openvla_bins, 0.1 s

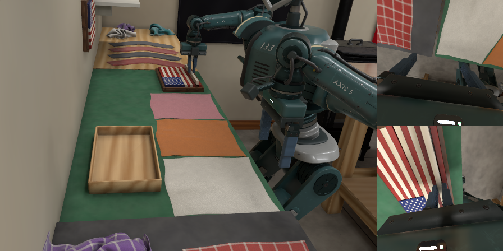R 13 -250 1649, -7 90 43, 98 -2 21, 11. L 182 46 780, -8 90 43, -16 -44 88, 110. Base. Camera 535, 8 -90 -43

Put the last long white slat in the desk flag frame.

128 129 128 128 128 128 19 128 128 128 128 128 128 255 128 128 128
